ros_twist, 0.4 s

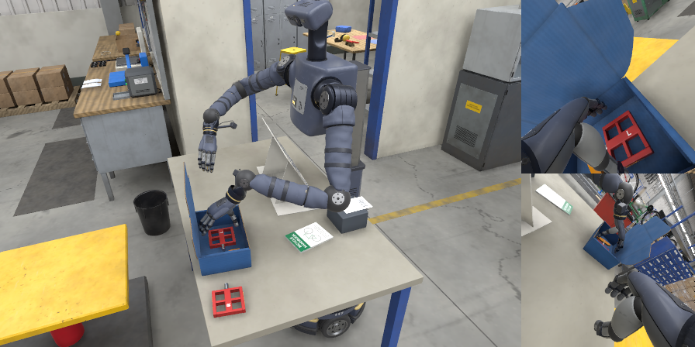R 493 -105 954, 18 5 -98, 21 97 9, 52, tips 15 13 124, 21 80 126, 4 80 125, -12 81 121, -28 83 109. L 525 235 886, 2 0 -100, -100 8 -2, 96, tips 15 15 122, 21 -109 122, 4 -108 124, -13 -109 121, -28 -105 102. Base. Camera 634 1272 1720, -22 -83 -51, -96 28 -5

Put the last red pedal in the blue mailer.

right_twist: {linear: {x: 0.000, y: 0.000, z: 0.000}, angular: {x: 0.00, y: 0.00, z: 0.00}}
right_gripper: {position: 0.052}
right_thumb: {thumb_x: 0.000, thumb_y: 0.000, thumb_z: 0.000}
right_index: {index_x: 0.000, index_y: 0.000, index_z: 0.000}
right_middle: {middle_x: 0.000, middle_y: 0.000, middle_z: 0.000}
right_ring: {ring_x: 0.000, ring_y: 0.000, ring_z: 0.000}
right_little: {little_x: 0.000, little_y: 0.000, little_z: 0.000}
left_twist: {linear: {x: -0.001, y: 0.000, z: 0.123}, angular: {x: 0.00, y: 0.00, z: 0.00}}
left_gripper: {position: 0.096}
left_thumb: {thumb_x: 0.000, thumb_y: 0.000, thumb_z: 0.000}
left_index: {index_x: 0.000, index_y: 0.000, index_z: 0.000}
left_middle: {middle_x: 0.000, middle_y: 0.000, middle_z: 0.000}
left_ring: {ring_x: 0.000, ring_y: 0.000, ring_z: 0.000}
left_little: {little_x: 0.000, little_y: 0.000, little_z: 0.000}
cmd_vel: {linear: {x: 0.000, y: 0.000}, angular: {z: 0.000}}
